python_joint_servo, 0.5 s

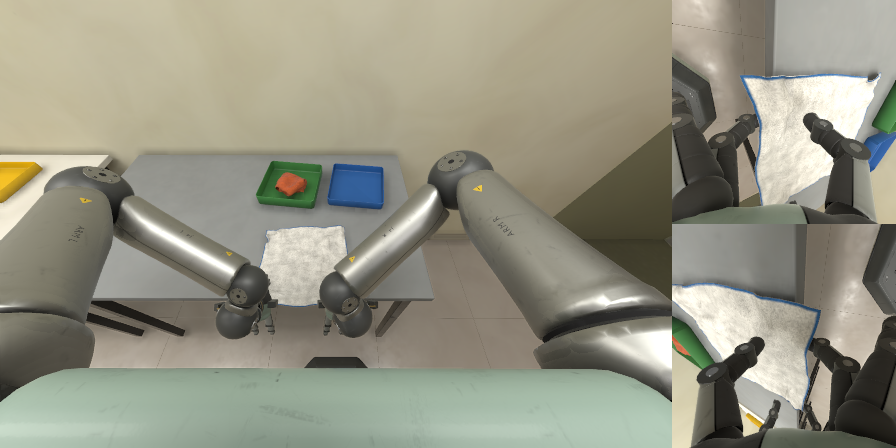R joints 83 0 -126 123 -70 -55 32, 360 10 30, 48 18 -86, -87 0 -49, 39, tips 0 -32 145, 23 102 129, 0 24 147, -23 102 129. L joints 82 31 -133 136 -75 -65 22, 360 210 30, 50 7 -87, 87 0 50, 38, tips 0 32 145, 23 -103 129, 0 -24 147, -23 -102 129. Torso joints 777. Base. Head 0 53. Camera 129 1 695, 60 0 -80, 0 -100 0
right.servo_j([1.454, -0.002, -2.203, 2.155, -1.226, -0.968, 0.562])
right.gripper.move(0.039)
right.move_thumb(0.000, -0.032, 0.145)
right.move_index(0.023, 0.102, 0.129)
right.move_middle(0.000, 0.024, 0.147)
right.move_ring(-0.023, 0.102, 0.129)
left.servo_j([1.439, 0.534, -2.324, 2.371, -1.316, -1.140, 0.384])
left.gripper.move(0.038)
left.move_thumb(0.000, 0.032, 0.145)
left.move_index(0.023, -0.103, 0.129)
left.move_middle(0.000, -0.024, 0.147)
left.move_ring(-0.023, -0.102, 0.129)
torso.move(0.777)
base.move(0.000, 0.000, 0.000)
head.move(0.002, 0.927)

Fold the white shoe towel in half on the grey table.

right.servo_j([1.438, -0.019, -2.209, 2.153, -1.250, -0.981, 0.596])
right.gripper.move(0.020)
right.move_thumb(0.000, -0.022, 0.145)
right.move_index(0.023, 0.103, 0.129)
right.move_middle(0.000, 0.015, 0.147)
right.move_ring(-0.023, 0.103, 0.129)
left.servo_j([1.414, 0.507, -2.329, 2.371, -1.374, -1.158, 0.462])
left.gripper.move(0.017)
left.move_thumb(0.000, 0.021, 0.145)
left.move_index(0.023, -0.102, 0.129)
left.move_middle(0.000, -0.013, 0.147)
